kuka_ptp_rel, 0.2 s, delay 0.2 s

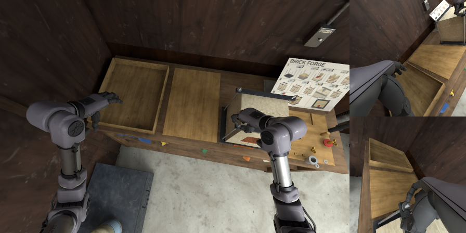R joints -3 26 124 41 -82 -17, 434 -294 270, 0 0 -100, 82 57 0, 8, tips 16 30 109, 22 60 110, 5 45 64, -12 42 57, -28 39 52. L joints 9 20 131 36 -100 -8, 451 271 361, 0 0 -100, -86 50 0, 96, tips 15 25 117, 27 -118 116, 5 -119 117, -17 -119 114, -42 -113 95. Torso joints 786. Base. Head 0 68. Camera 216 0 934, 37 0 -93, 0 -100 0

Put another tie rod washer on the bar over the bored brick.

R: PTP_REL {A1 -0.05, A2 -0.11, A3 -0.13, A4 -0.08, A5 0.11, A6 -0.15}
R: GRIP(4.8)
R: SET_thumb({thumb_x -1.7, thumb_y -4.8, thumb_z 2.6})
R: SET_index({index_x 1.0, index_y 3.8, index_z 2.0})
